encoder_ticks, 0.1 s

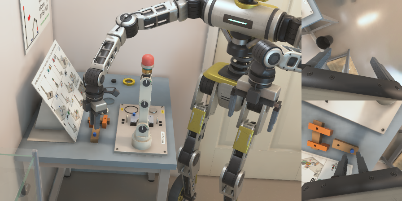R joints 72 41 -99 55 91 -65 37, 531 -354 78, -1 1 -100, 39 92 0, 25. L joints 90 38 -75 77 -93 104 -142, 528 235 353, 0 0 -100, 0 100 0, 110. Torso joints 454. Base. Camera 1469 452 936, -74 -44 -51, -55 83 8
2864,2512,917,2668,3087,1310,2471,25,3072,2484,1189,2922,985,3232,433,110,454,0,0,2048

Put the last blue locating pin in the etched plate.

2861,2510,917,2664,3085,1316,2469,25,3071,2484,1189,2921,985,3232,432,110,454,0,0,2048
